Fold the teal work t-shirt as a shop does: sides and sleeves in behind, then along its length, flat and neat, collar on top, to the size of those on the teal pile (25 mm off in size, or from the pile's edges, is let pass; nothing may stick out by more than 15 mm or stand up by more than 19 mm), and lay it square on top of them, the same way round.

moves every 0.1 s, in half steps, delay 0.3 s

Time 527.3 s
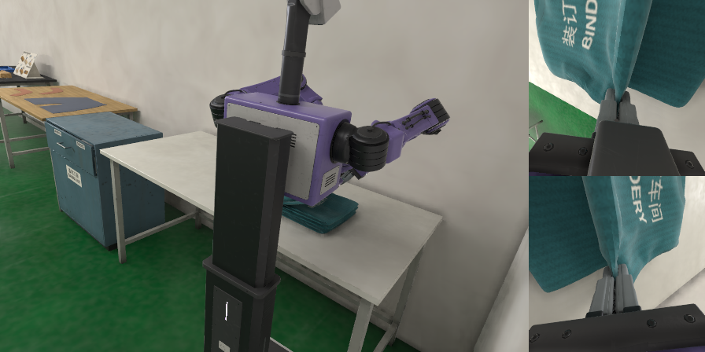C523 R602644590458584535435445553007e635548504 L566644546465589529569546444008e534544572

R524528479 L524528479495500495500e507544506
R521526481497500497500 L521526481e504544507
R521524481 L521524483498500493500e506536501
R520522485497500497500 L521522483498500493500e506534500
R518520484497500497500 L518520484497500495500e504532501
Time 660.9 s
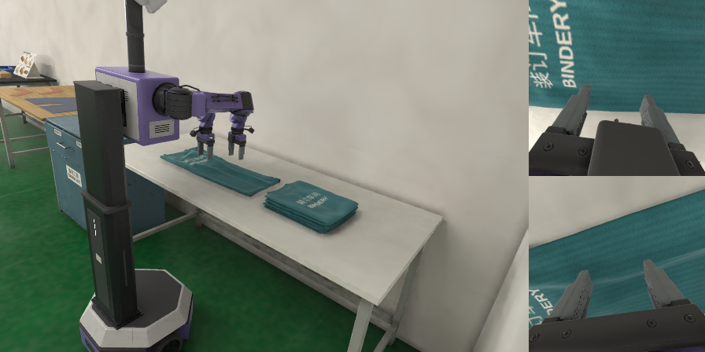C523 R475657680500600500573500432071e483570603 L439657666500600500573500432070e363584695

R473526516500492498500 L523524473500492498500
R480526514500494500500 L517524482
R487524509 L509524488
R490524506 L506526493500498500500e507518489
R495524503 L503526495e504520491
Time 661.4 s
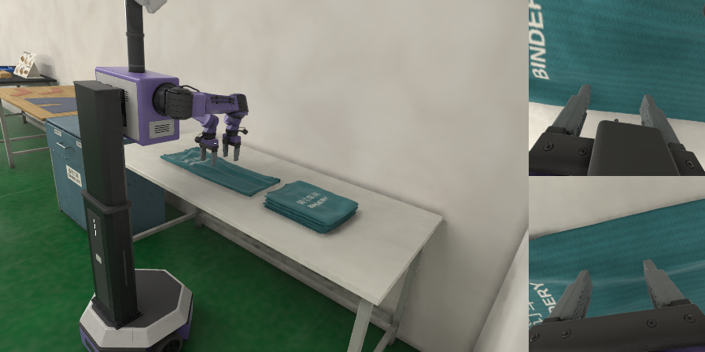C523 R469662684500600500578500438071e478574607 L444662659500600500578500438070e370587692

R497524503 L503524497
R498524501 L503522497
R498522501 L501522496
R500522502 L500522498
R498520501 L502520500
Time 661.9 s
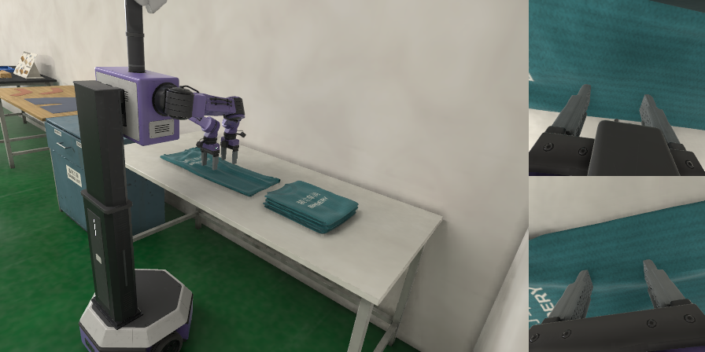C523 R467667685500600500579500439071e475578609 L445667658500600500579500439070e371590690

R498520501 L502518500
R498518500 L500518498
R500516500 L500516498
L500512498
R500506500 L500506500
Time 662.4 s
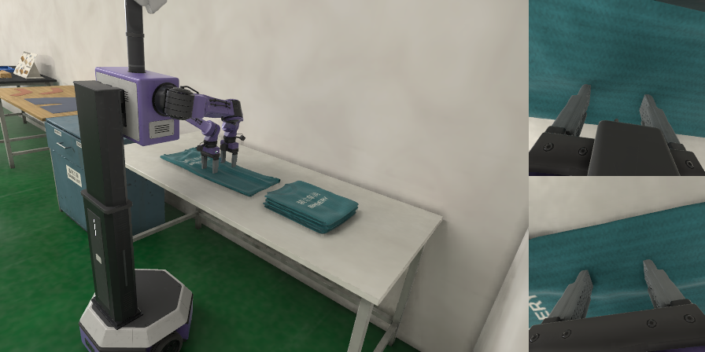C523 R467672685500600500579500439071e473581610 L446671657500600500579500439070e372592689

R500502500500500500497
hold
hold
hold
hold
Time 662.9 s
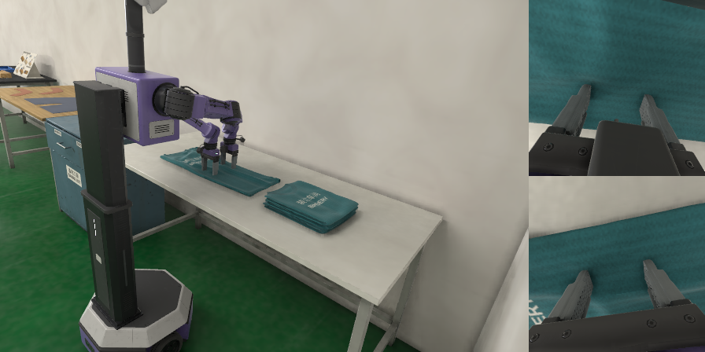C523 R467674685500600500579500439068e472582610 L446673657500600500579500439070e372592689

hold
R500500500500500500503
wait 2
R500500500500500500497
hold
R500502500
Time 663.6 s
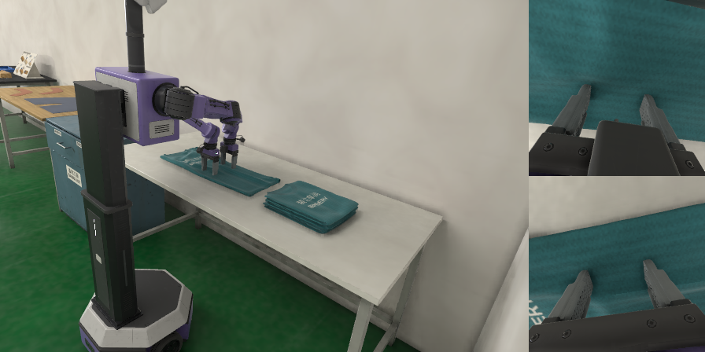C523 R467674685500600500579500439071e472582610 L446673657500600500579500439070e372592689

R500506500
R500508500
R500510500
R500510500500500500503
R500512500
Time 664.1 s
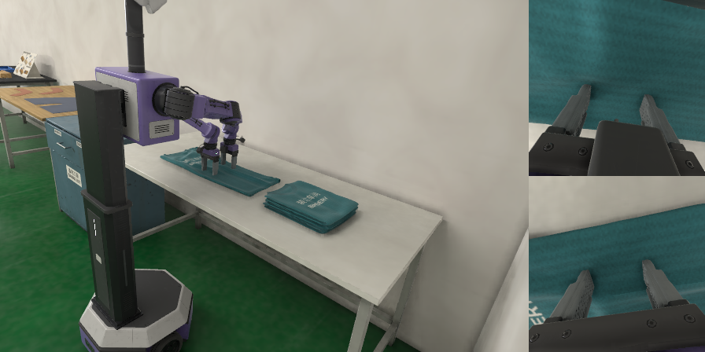C523 R467674685500600500579500439068e472582610 L446673657500600500579500439070e372592689

R500512500
R500512498
L502500500
hold
hold
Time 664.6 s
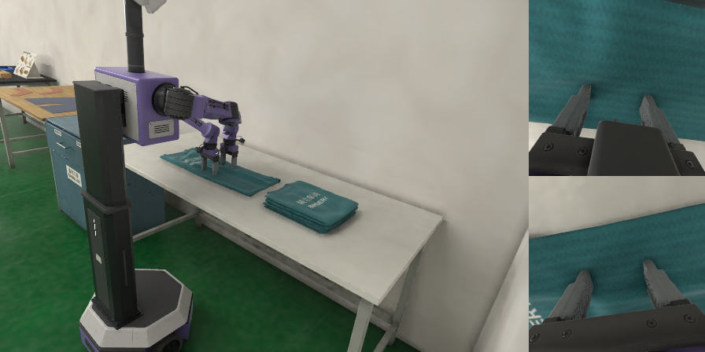C523 R467675685500600500579500438070e471583610 L446673657500600500579500439070e372592689

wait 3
L501504502
hold
L500506502
L500506502
L500506502
L501506502
hold
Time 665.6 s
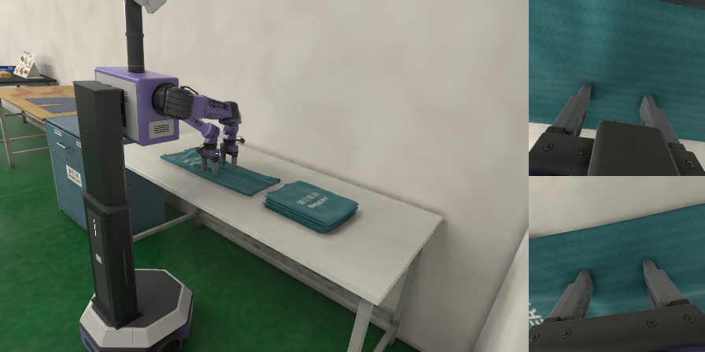C523 R467675685500600500579500438070e471583610 L446674657500600500579500439070e372593688

L502504500
L502504500
L502506500
hold
hold
hold
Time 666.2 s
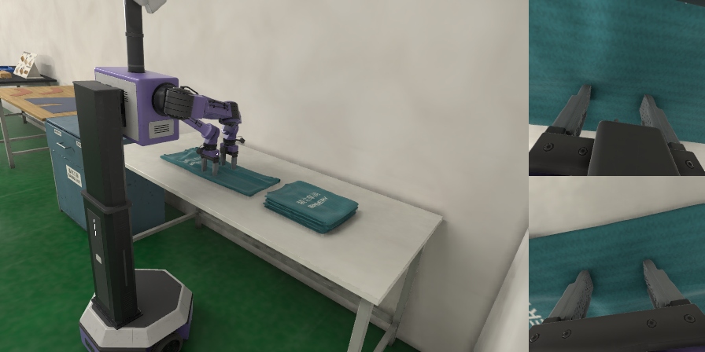C523 R467675685500600500579500438070e471583610 L446674657500600500579500439070e372593688

L500506502
hold
R500510498500500500490 L501506502500500500490
R500510498500500500490 L502506500500500500490
hold
R500510500498500500504 L500508502500500500504
R500510500498500500496 L500508502498500500496
L500506502
hold
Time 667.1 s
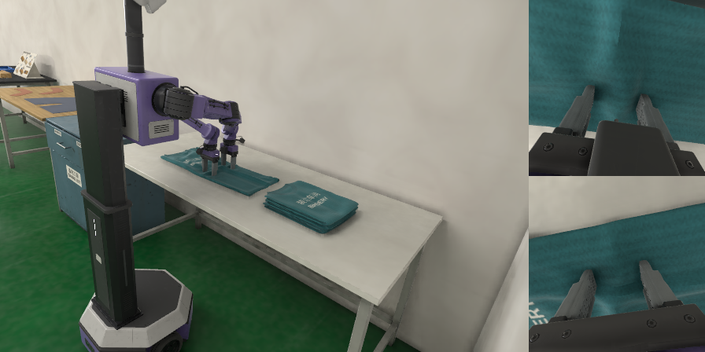C523 R467675685500600501579500438064e472583610 L446675657500600500579500439062e372593688

R502510499
R502510499500500500491 L502508500500500502492
hold
R502510499500500500503
hold
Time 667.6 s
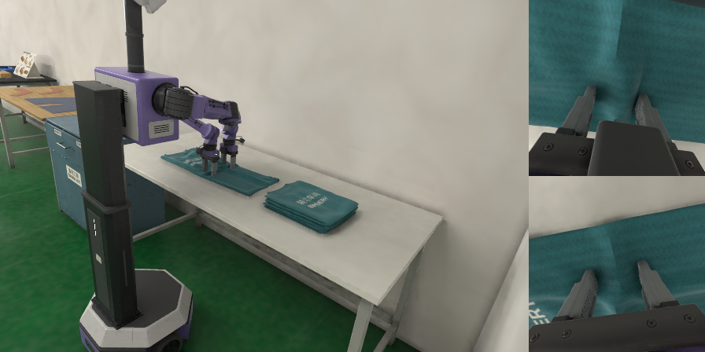C523 R467675685500600500579500438048e471583610 L446675657501600500579500438049e372593688

R502510499498500500490 L500506502500500500494
R502510499498500500490
R502510499498500500490 L500508502
R502510499500500500504
R502510499500500500496 L500508502498500500493
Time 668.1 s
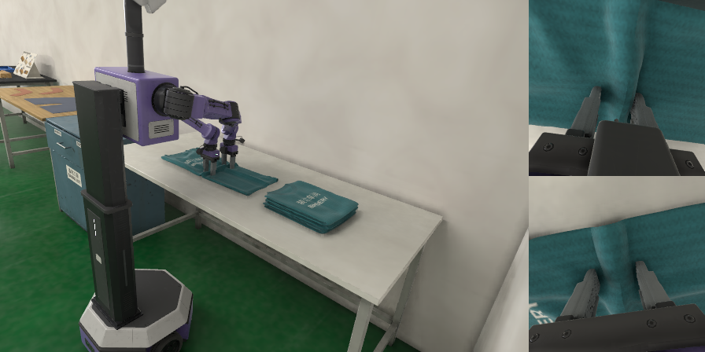C523 R467675685500600501579500438042e471583610 L446675657500600500579500438043e373593688

hold
hold
hold
R500512500498498501490 L501508502500500502493
R500510500498498501490
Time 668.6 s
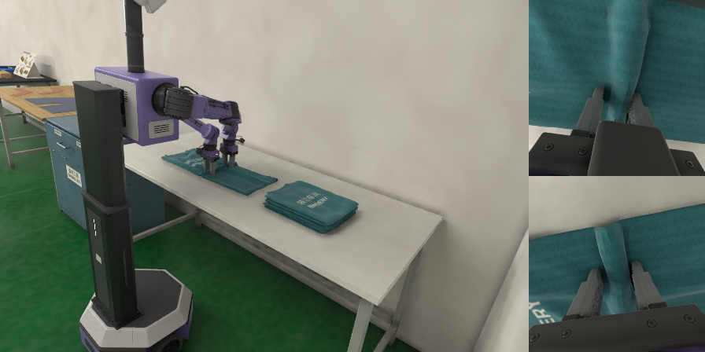C523 R467675685500600501579500438038e472582610 L446675657501600500579500438037e372593688

R500510500498500500504 L502508500
R502510499500500500500
R502512499500500500490 L501506502500500500493
R502510499500500500490
hold
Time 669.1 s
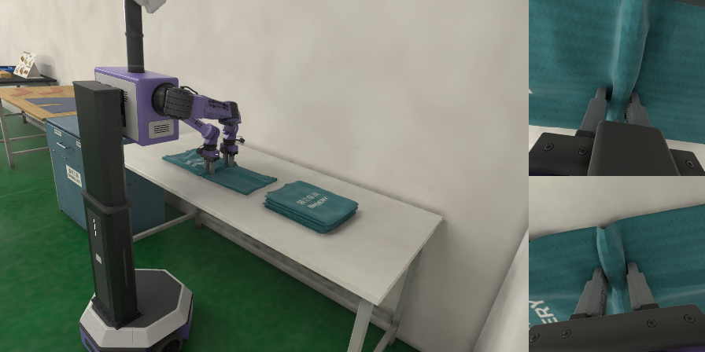C523 R467675685500600500579500438032e471583610 L446675657500600500579500438030e373593688

L502508500
R502512499498500500494 L502508500498500500493
hold
R500510498
hold
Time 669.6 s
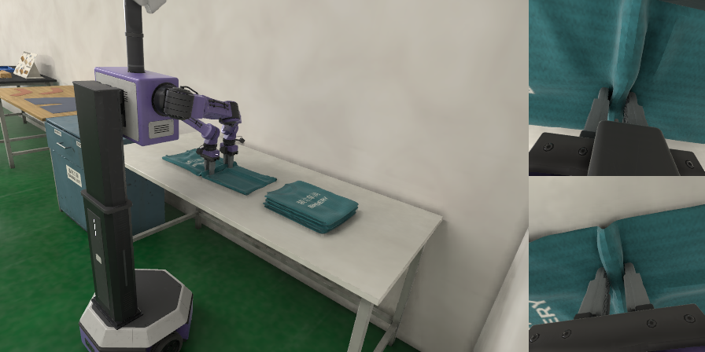C523 R467675685500600501579500438023e472583610 L446675657500600500579500438018e373593688

R502510499500500502491 L500508502500500500492
hold
L500506502
hold
R502510500498500500497 L500508502500500502495
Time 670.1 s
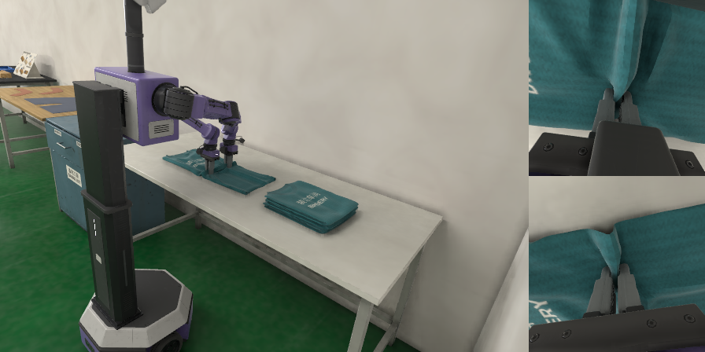C523 R467675685500600501579500438010e472583610 L446675657500600500579500438012e372593688

hold
hold
R502510499
hold
hold
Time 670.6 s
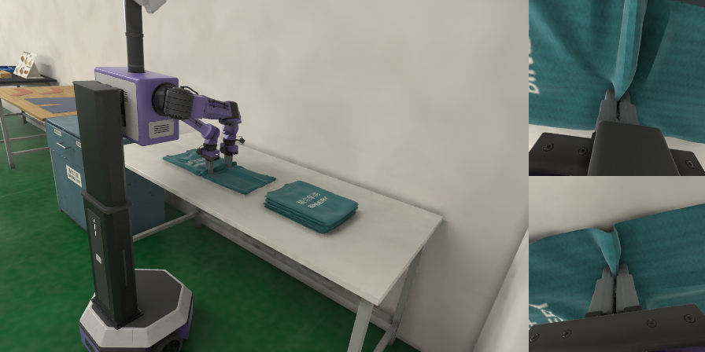C523 R467675685500600500579500438008e471583610 L446675657500600500579500438008e373593688

hold
R502512499
hold
R502510499
hold
hold
hold
hold
hold
hold
hold
hold
hold
hold
L500506502
hold
L500508502
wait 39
R500502500500500500500 L497498503
R497492503501500502500 L494490507500500502500
R495482505 L492480508501500502500
R492472506503500505500 L492472508503500505500
R490466506 L490464508
R490462508503500505500 L488462507503500505500
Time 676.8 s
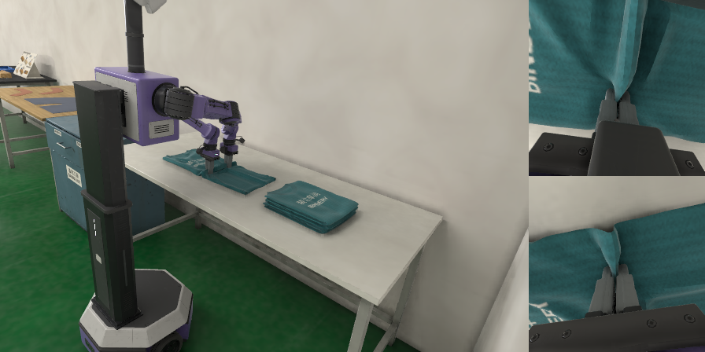C523 R467674685500600501579501438007e472582610 L445674658500600500579501438007e372591689

R490460508503500505500 L487460509503500505500e495476511
R487458509505500505500 L487460511505500505500e496478509
R487456511505500505500 L487456511505500505500e496478509
R483454510504500507500 L484454513504500507500
R483450510504500507500 L483452512504500507500
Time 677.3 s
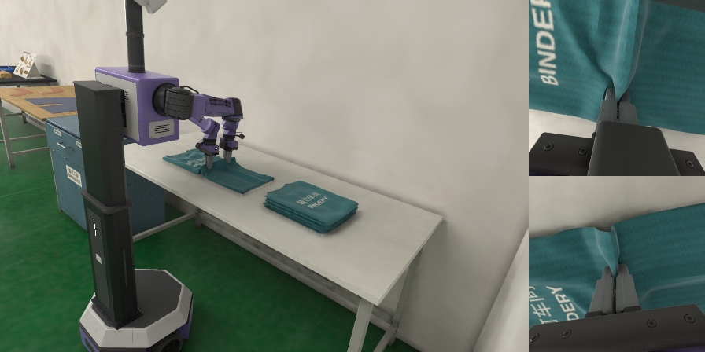C523 R465667687497600503579504438007e475577609 L443666659497600502579504438007e372586691

R483450512506500508500 L482450514506500508500
R482448514506500508500 L480448515506500508500
R480446515506500508500 L480446515506502510500e493466511
R478444515506502510500 L477444517506502510500
R477442517506502510500e507482496 L475442516508502510500
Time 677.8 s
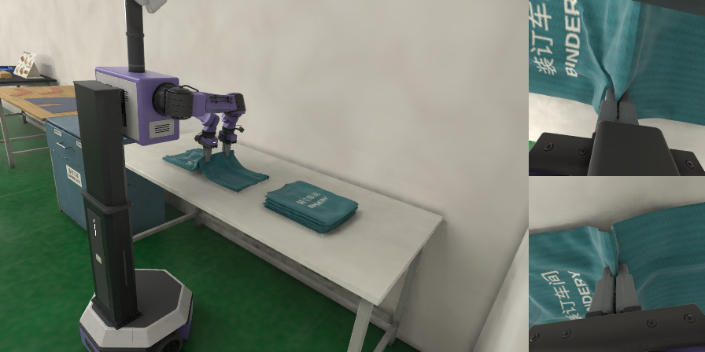C523 R461657689492599507578510439007e477571608 L440657662492600506578510438007e371579694

R477442517508502510500e510482494 L475440518508502510500
R475440518508502510500e508482494 L474440520509500513500
R475438518510500511500 L472440522509500513500
R472438520509500513500 L472438522509502513500
R472436520509502513500 L469438523509502513500e488450505
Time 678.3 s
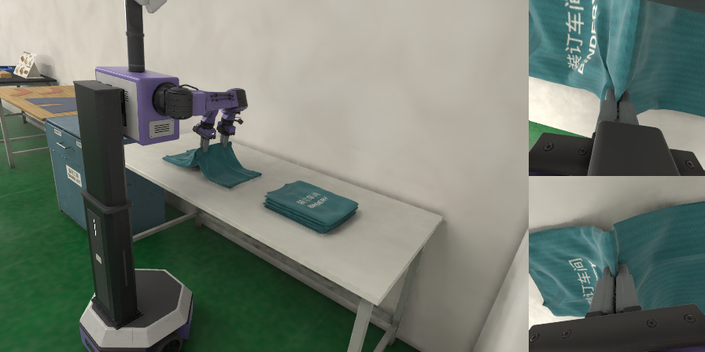C523 R457645693486598512577518438007e479567607 L435645666486598511577518438007e369571696

R470436521509502513500 L467436523509502513500e489452503
R470436521509502513500 L467436525509502513500e489450501
R470436521509502513500 L467436525509502513500e485444500
R469434523509502513500 L467434525511502513500e486442499
R467436523511502513500 L465434524511502513500e486446497
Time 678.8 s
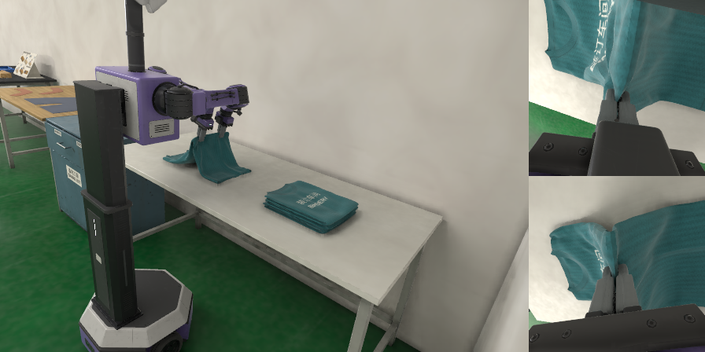C523 R451632697478596518574529439007e480562607 L429632671478596518574528439007e367560697

R467434523511502513500 L465434524511502515500e484446496
R467434523511502513500 L465436526509502513500
R467434523510502511500 L465436526509502513500
R467436523510504511500 L465436526509502513500
R467436523510504511500 L465436526511502513500e480448489
